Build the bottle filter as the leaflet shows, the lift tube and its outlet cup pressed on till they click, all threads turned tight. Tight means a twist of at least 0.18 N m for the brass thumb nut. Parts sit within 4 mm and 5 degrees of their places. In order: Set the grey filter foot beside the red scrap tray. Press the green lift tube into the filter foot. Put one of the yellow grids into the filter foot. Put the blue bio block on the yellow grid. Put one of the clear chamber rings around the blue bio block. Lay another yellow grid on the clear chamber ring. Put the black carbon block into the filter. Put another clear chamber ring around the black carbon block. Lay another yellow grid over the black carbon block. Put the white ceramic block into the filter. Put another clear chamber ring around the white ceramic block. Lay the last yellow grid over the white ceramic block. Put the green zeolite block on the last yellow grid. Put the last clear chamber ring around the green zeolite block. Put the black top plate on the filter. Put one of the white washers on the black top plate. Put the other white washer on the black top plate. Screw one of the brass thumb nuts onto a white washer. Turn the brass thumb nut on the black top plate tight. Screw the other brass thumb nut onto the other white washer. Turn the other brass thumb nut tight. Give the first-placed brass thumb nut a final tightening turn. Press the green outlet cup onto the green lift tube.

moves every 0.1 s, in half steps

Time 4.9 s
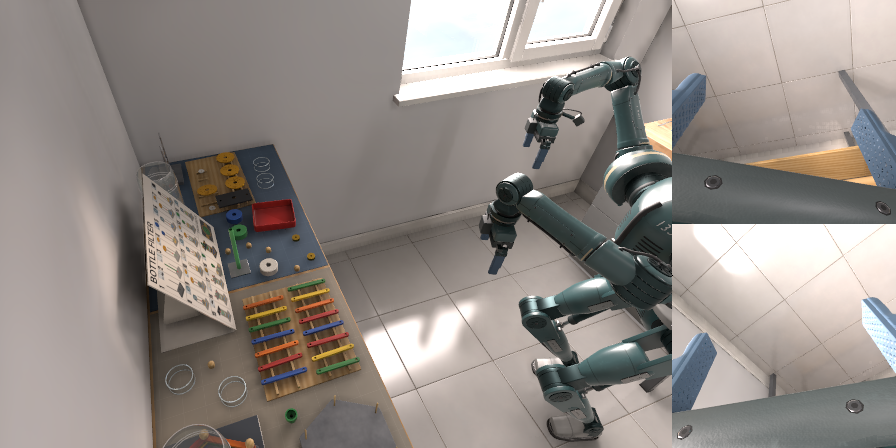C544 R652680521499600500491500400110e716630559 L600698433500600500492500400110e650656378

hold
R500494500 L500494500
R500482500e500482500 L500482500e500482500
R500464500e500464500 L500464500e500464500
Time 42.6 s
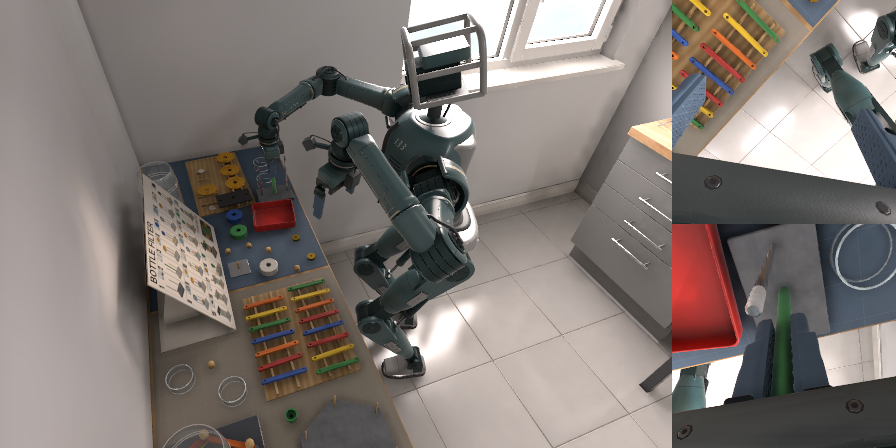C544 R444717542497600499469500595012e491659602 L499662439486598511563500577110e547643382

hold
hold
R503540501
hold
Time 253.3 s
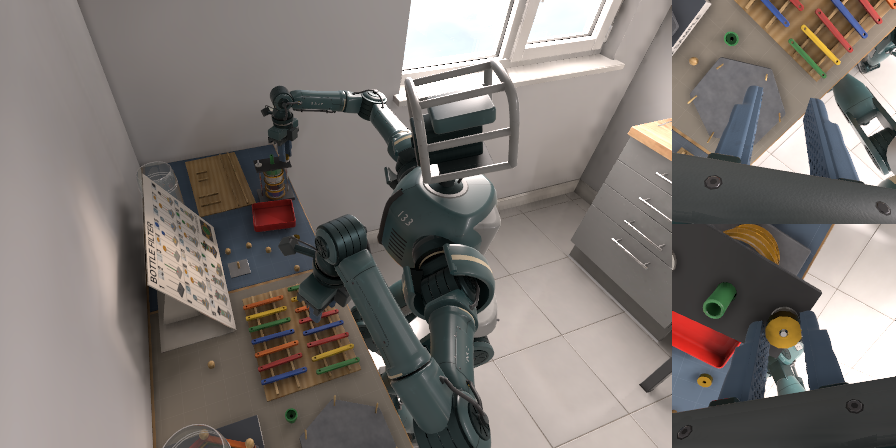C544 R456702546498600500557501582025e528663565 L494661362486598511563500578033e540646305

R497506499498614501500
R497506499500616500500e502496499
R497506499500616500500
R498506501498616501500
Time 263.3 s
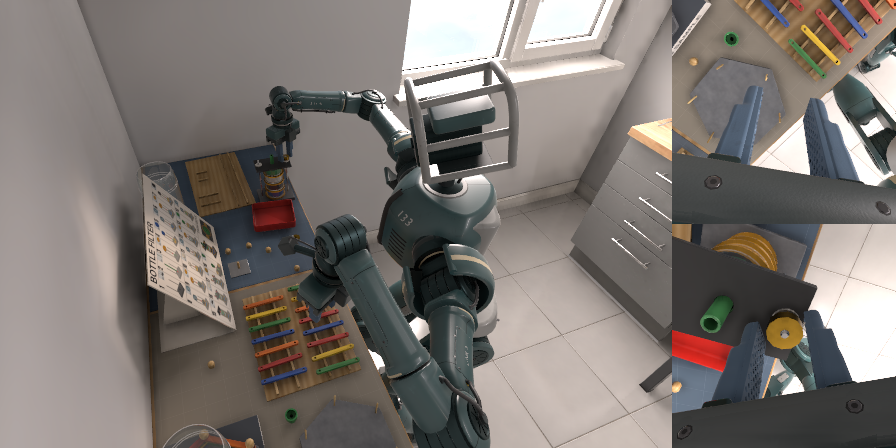C544 R456703546498600500557501582031e528663565 L494661362486598511563500578033e540646305

R500500500500384500500
R500498500500384500500e502492499
R500500500500384500500
R500500500501384502500
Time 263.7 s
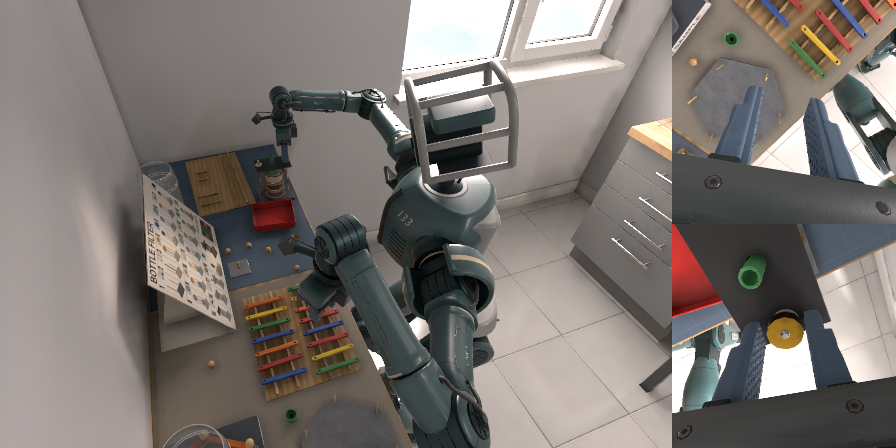C544 R456703546498600500477500597031e528662565 L494661362486598511563500578033e540646305

R500502500500384500500
R500500500500384500500
R500500500500386500500
R501500502502386499500
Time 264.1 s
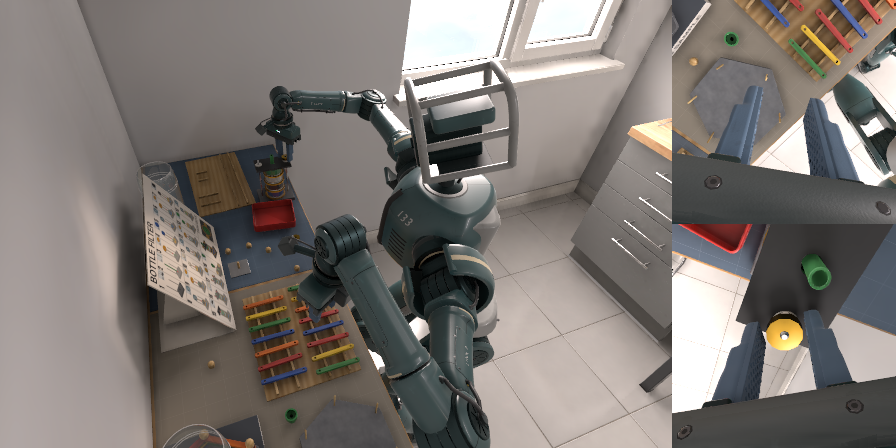C544 R456703546498600500413498549031e529663566 L494661362486598511563500578033e540646305

R500500500502384499500
R499500498500386500500
R500500500500386500500e504496500
R500500500500384500500
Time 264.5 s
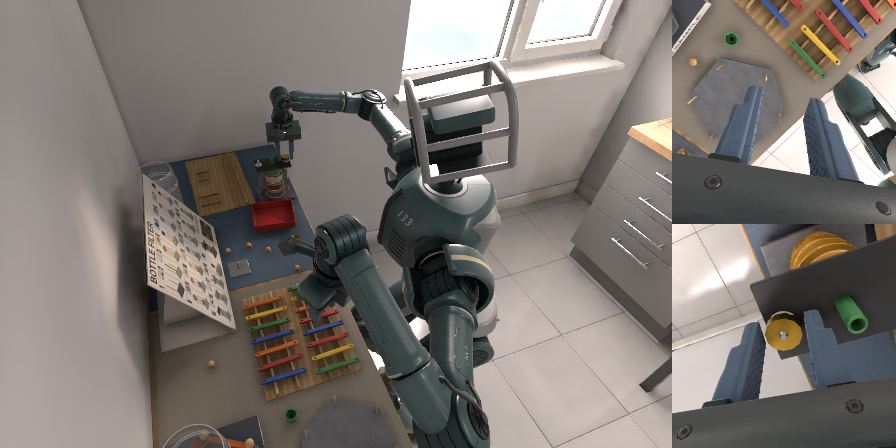C544 R456703546497600500405498469031e528663565 L494661362486598511563500578033e540647305

R500500500500384500500
R500500500500384500500
R501500502502386499500
R500500500502384499500
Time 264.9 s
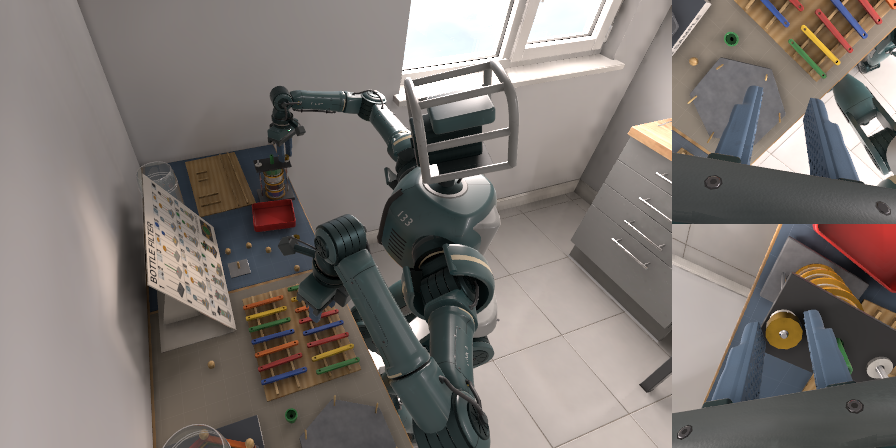C544 R456703547497600500459499409031e529663566 L494661362486598511563500578033e540647305

R499500498500382500500
R500500500500408500500
R501500502500454500500e504494500
R500500500
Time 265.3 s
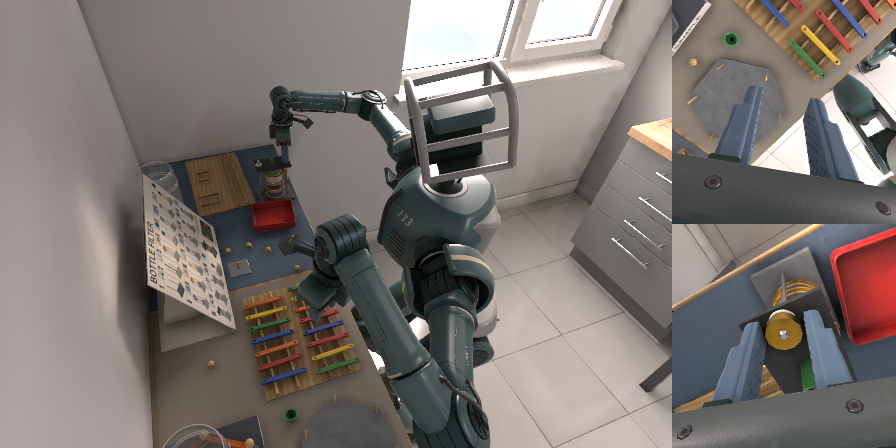C544 R456703546497600500510500400031e529663566 L494661362486598511563500578033e540646305

hold
R500500500500500500469
hold
hold
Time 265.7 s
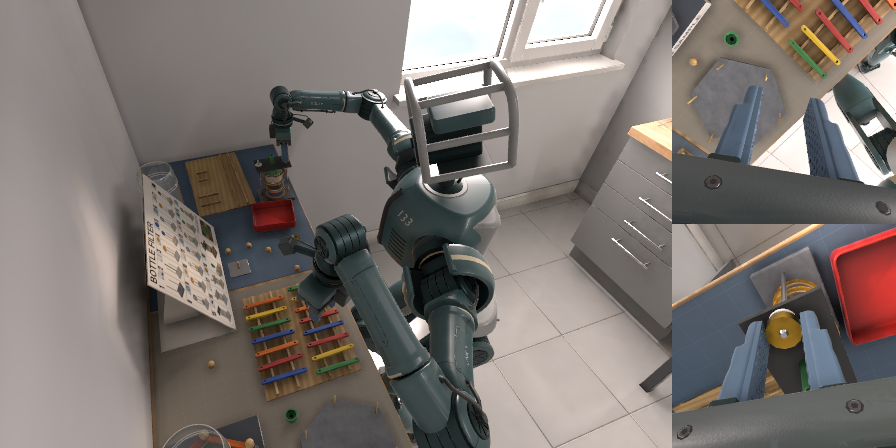C544 R456703546497600500510500401025e529663566 L494661362486598511563500578033e540646305

hold
R500502500500526500500
R500502500500570500500
R500502500500602500500
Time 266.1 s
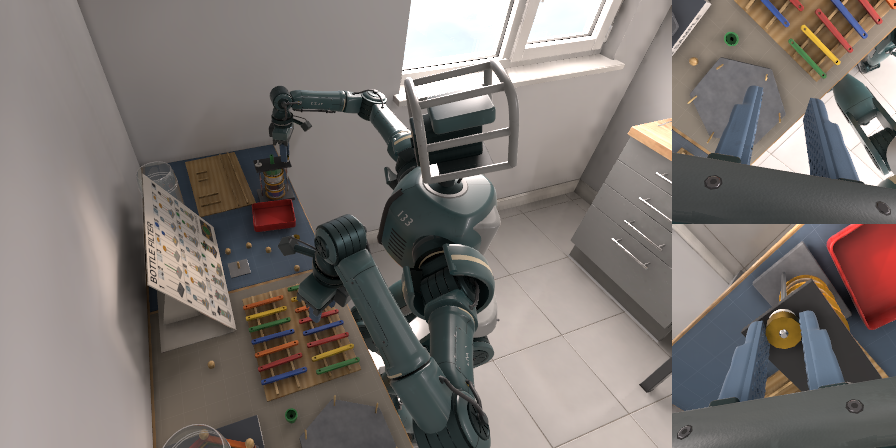C544 R456703546497600500478499402025e529663566 L494661362486598511563500578033e540646305

R500504500500614500500
R499504498500614500500
R499506498498614501500
R499506498498614501500
